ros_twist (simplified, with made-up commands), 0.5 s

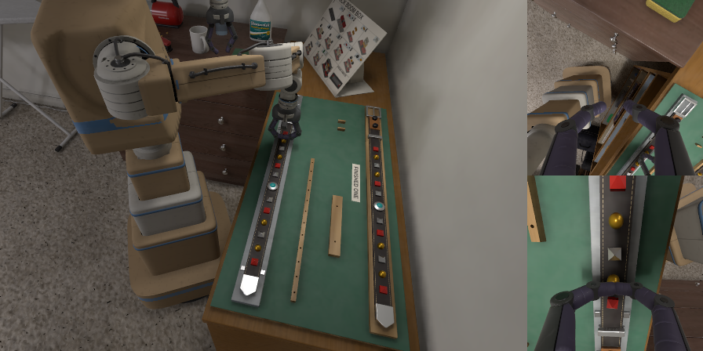R 439 -98 39, 0 0 -100, -87 49 0, 0, tips 0 -6 128, 0 4 129. L 308 237 213, 0 0 -100, 100 1 0, 25, tips 0 21 146, 0 -20 147. Base. Camera 102 -813 757, 23 61 -76, 95 -31 4

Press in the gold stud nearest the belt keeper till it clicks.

right_twist: {linear: {x: -0.001, y: 0.000, z: 0.001}, angular: {x: 0.00, y: 0.00, z: 0.00}}
right_gripper: {position: 0.000}
right_thumb: {thumb_x: 0.000, thumb_y: -0.001, thumb_z: 0.002}
right_index: {index_x: 0.000, index_y: -0.002, index_z: -0.001}
left_twist: {linear: {x: 0.000, y: 0.000, z: 0.000}, angular: {x: 0.00, y: 0.00, z: 0.00}}
left_gripper: {position: 0.025}
left_thumb: {thumb_x: 0.000, thumb_y: 0.000, thumb_z: 0.000}
left_index: {index_x: 0.000, index_y: 0.000, index_z: 0.000}
cmd_vel: {linear: {x: 0.000, y: 0.000}, angular: {z: 0.000}}
